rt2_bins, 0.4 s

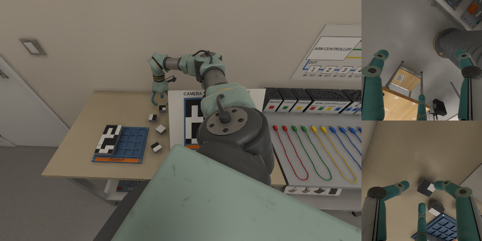R 467 -589 68, 0 0 -100, -55 84 0, 60, tips 0 -38 146, 32 19 146, -33 20 147. L 354 382 408, 0 0 -100, 0 -100 0, 142, tips 0 82 147, 71 -41 147, -71 -41 147. Base. Head -62 50. Camera 62 -69 671, 30 -56 -77, -88 -48 0

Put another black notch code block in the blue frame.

0 128 127 128 129 128 127 147 128 128 128 128 128 128 128 128 128 128 128 128 128 128 128 0 128 128 128 128 128 128 128 128 128 128 128 128 128 128
